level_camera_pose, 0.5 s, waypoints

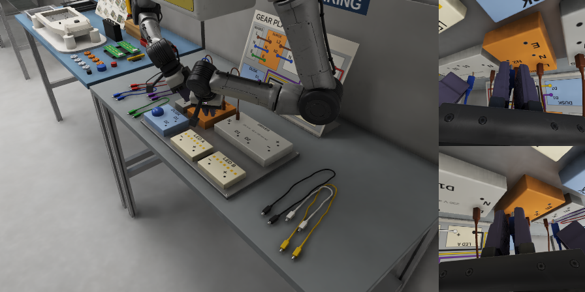R -39 597 950, 9 89 45, -98 0 20, 11. L -112 594 1039, 46 89 -1, 2 0 100, 11. Base. Camera 714, -1 62 79, 100 1 0
R490649487509589545402500520011 L472648510546589499502500600011 B500500500

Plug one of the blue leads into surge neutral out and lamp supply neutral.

R504656489509589545402500520000 L488655509546589499502500600000
